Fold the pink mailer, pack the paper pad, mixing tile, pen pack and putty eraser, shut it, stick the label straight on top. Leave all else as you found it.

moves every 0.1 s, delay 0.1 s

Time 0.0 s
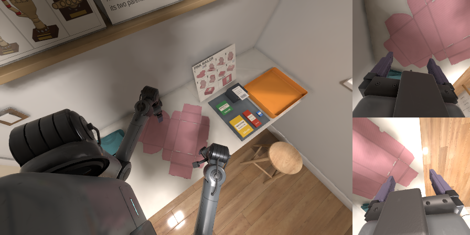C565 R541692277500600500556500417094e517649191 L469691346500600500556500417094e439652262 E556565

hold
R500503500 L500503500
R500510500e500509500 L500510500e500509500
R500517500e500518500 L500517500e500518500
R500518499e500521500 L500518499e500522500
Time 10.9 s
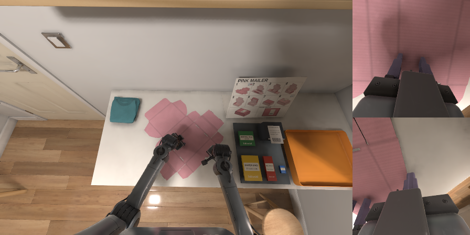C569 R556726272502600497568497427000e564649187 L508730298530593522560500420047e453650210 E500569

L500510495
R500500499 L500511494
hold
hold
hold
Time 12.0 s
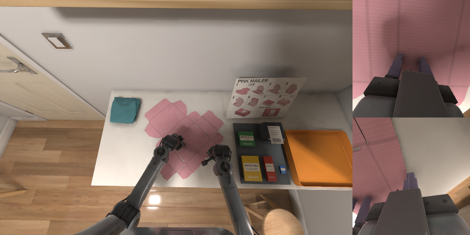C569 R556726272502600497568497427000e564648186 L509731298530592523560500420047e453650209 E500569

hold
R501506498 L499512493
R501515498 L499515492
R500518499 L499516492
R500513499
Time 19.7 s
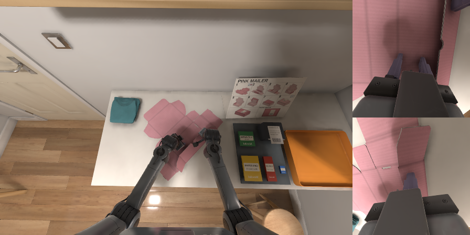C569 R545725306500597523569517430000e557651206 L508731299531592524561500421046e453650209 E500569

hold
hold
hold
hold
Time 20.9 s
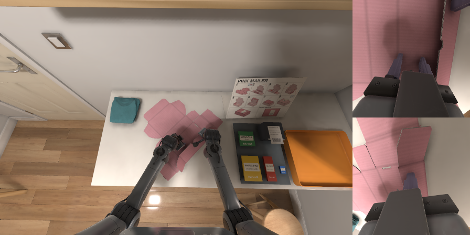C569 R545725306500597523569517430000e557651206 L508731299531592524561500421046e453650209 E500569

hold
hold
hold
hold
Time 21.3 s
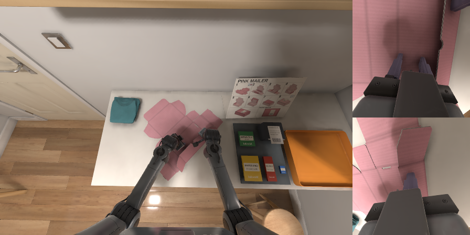C569 R545725306500597523569517430000e557651206 L508731299531592524561500421046e453650209 E500569

R501502500
R503496498
R506489494
R511485489
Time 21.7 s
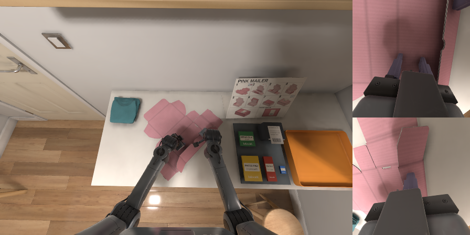C569 R547723305501597524569517430000e558651204 L508731299531592524561500421046e453650209 E500569

R514485483
R514490475496500500500
R511493469491500500540
R508483471489500500540
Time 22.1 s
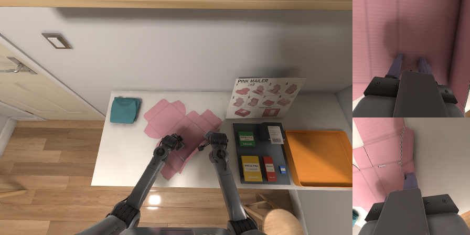C569 R552717296501598518569513429000e561651197 L508731299531592524561500421046e453650209 E500569

R504473479488500501540
R496477498488500501540
R489487514490500500529
R492495512494500500500
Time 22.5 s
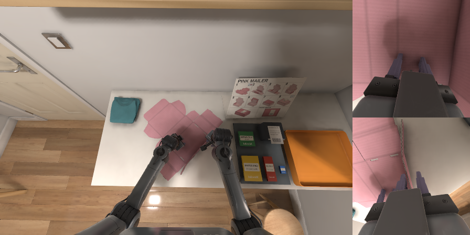C569 R551708295500600502569502428042e564651204 L508731299531592524561500421046e453650209 E500569

R498499502
L499516490499502501500
hold
hold
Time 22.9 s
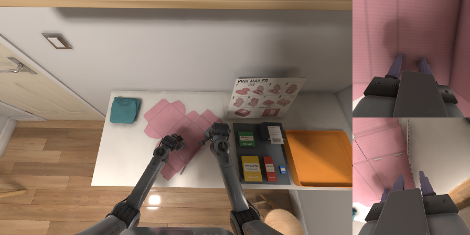C569 R550707296500600500569500428043e564651206 L508731299531592524561500420046e453650209 E500569

hold
R500502497
R500503497
hold
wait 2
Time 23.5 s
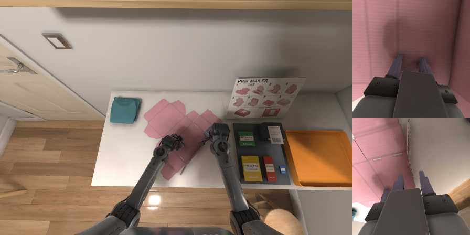C569 R550708296500600500569500428043e564651206 L508731299531592524561500420046e453650209 E500569

R501517500500499500500 L499511493
R501533502500498500500 L498506496
R500535500500498500500 L499501498
R500529499500499500460 L500494499
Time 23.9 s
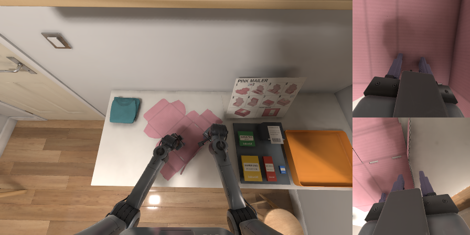C569 R550719297500600500570500429043e560651208 L508730299530593523560500420047e453650210 E500569

R500517499500500500460 L501475500
R501505501500499500460 L499457501500500500460
R504501505500494500500 L494452498500497500460
R507501509500488500470 L488456494500493500460
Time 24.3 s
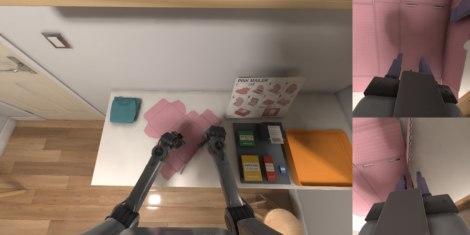C569 R551723297499600500573500432015e559651209 L507715298530593523561500421047e452650205 E500569

R509501513500482500500 L482471490499483500500
R508501515500478500500 L476487487499472500462
R506501519500477500500 L471497485500468500500e468501485
R502501522500477500500 L468500484500468500500e468500490
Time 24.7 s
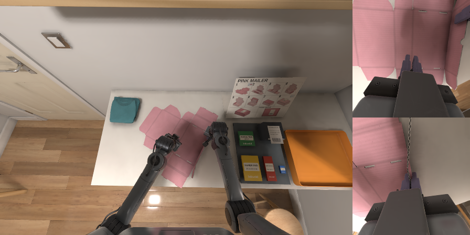C569 R554723304499600500591500458007e560651216 L497706293520593532585500448003e442650197 E500569

R499501524500477500500 L469501484500469500500e469499497
R496501525500478500500 L471501485500471501500e473499503
R493501525500482500500 L476501488500477501500e481499506
R493501522500486500500 L482501491500482500500e487499507
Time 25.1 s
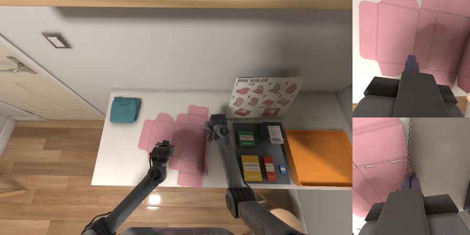C569 R553723315500600499599500490007e561649228 L485706286505593537599500488000e430650197 E500569

R495501513500492500500 L489501495500490500500e493500505
R498501504 Le498500503
hold
hold
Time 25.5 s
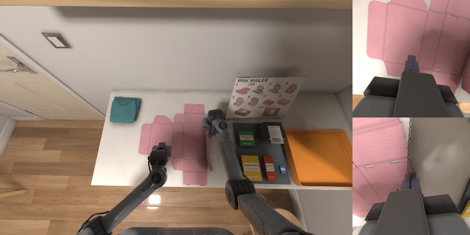C569 R552723319500600499600500497007e561648231 L482706285502593538600500497000e428650198 E500569

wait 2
L500500500
L503499502
L509498506502500499500e499500508
L515496510503500498500e496500512
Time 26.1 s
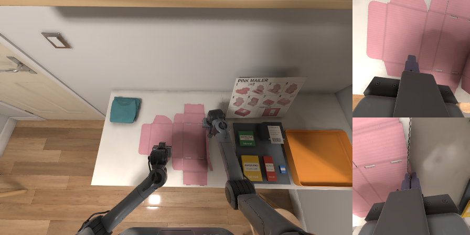C569 R552723319500600500600500497007e561648231 L483706286502592538600499497000e428650199 E500569

L519495511504501497500e495500515
L524494513505501495500e494500517
L528494512505501494500e493500520
L531494511505502494500e492499524
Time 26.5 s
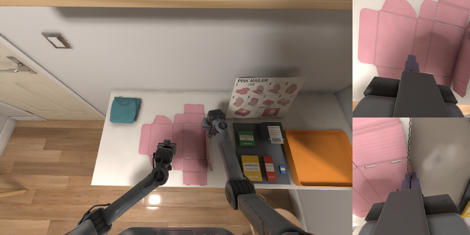C569 R552723319500600500600500497007e561648231 L493704291507589544600494496000e426650208 E500569

L531496509504502493500e491497526
L530499506503502493500e490495527
L528502501502502493500e490494528
L523505497501502494500e490493528
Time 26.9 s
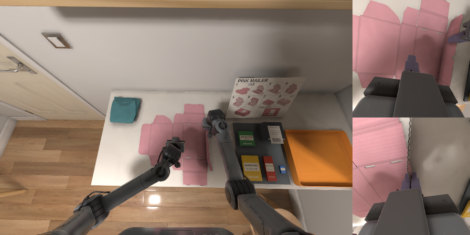C569 R552723319500600500600500497007e561648231 L506703295517585549599485492000e421648221 E500569

L517509495499502495500e490492528
L510512494497501496500e489491527
L503515493496501497500e490490525
L497516492495500498500e490489522
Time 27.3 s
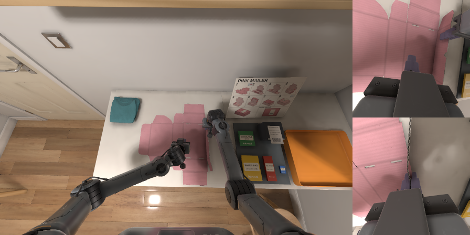C569 R552723319500600500600500497007e561648231 L512707293523585548597479491000e417644233 E500569

L493516492495499500500e492489520
L490515494496499501500e493490518
L489513495496498501500e494492514
L489511496496498501500e495494511
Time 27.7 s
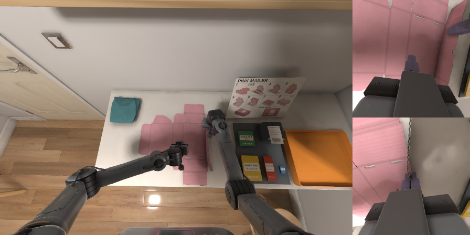C569 R552723319500600500600500497007e561648231 L509714290522588543597478494000e414639242 E500569

L491508497497499501500e496495508
L495504499e498497504
hold
L500500500
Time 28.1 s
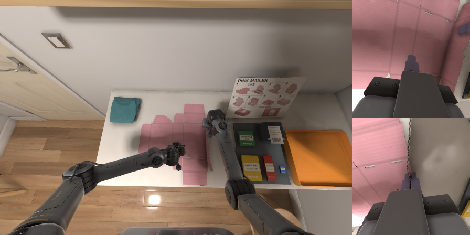C569 R552723319500600500600500497007e561648231 L506717289520589540598479497000e413638244 E500569

hold
hold
L500510500
L500521499
L500525499
